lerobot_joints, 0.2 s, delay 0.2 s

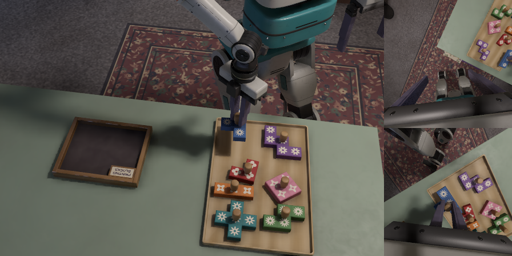R joints -16 127 0 132 -73 54 114, 321 -342 108, 1 0 -100, 95 30 1, 21. L joints 114 16 -83 103 116 -98 90, 345 14 282, 0 0 -100, 0 -100 0, 128. Torso joints 342. Base. Camera 1021 -834 1098, -57 28 -77, 44 90 0
{"right_j1.pos": -16.1, "right_j2.pos": 126.8, "right_j3.pos": 0.0, "right_j4.pos": 131.6, "right_j5.pos": -72.8, "right_j6.pos": 53.5, "right_j7.pos": 114.2, "right_grip.pos": 16, "left_j1.pos": 113.8, "left_j2.pos": 16.4, "left_j3.pos": -82.7, "left_j4.pos": 102.9, "left_j5.pos": 115.7, "left_j6.pos": -97.9, "left_j7.pos": 89.8, "left_grip.pos": 100, "t1.pos": 341.6, "forward.pos": 0.0, "left.pos": 0.0, "turn_left.pos": 0.0}

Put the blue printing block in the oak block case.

{"right_j1.pos": 9.3, "right_j2.pos": 121.8, "right_j3.pos": -24.3, "right_j4.pos": 131.2, "right_j5.pos": -72.7, "right_j6.pos": 60.7, "right_j7.pos": 73.1, "right_grip.pos": 0, "left_j1.pos": 113.8, "left_j2.pos": 16.5, "left_j3.pos": -82.7, "left_j4.pos": 103.0, "left_j5.pos": 115.6, "left_j6.pos": -97.8, "left_j7.pos": 89.8, "left_grip.pos": 100, "t1.pos": 342.1, "forward.pos": -0.1, "left.pos": 0.0, "turn_left.pos": 0.0}
